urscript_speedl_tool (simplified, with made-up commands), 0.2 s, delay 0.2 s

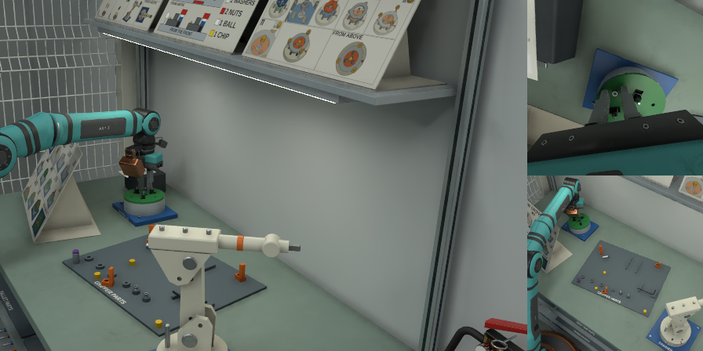R -367 718 1910, 0 100 0, 93 0 -37, 21. Base. Camera 797, 1 33 94, 100 -4 0

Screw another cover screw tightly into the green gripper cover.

speedl(in_tool([-0.131, 0.080, -0.087, 0.00, -0.01, -0.31]), a=5)
rq_move(205)
set_base([0.000, 0.000, 0.00])
